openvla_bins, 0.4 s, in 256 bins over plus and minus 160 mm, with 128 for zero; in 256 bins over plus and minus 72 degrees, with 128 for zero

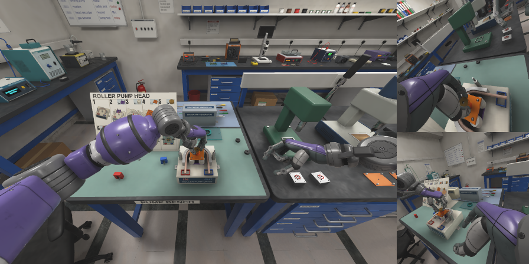R 237 104 428, -68 65 33, -27 -64 72, 26, tips 15 18 124, 15 75 125, 6 44 74, -10 40 66. L -5 72 548, -1 75 66, -71 46 -54, 18, tips 16 -30 124, 23 -62 125, 6 -63 126, -10 -40 65. Base. Head 0 41. Camera 546, 0 -75 -66

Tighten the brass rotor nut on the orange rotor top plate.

128 128 128 128 128 128 69 128 128 128 128 128 128 128 128 128 128 128 128 128 128 128 128 188 180 2 128 121 124 128 131 127 127 133 126 128 128 126 128 128 128 128 128
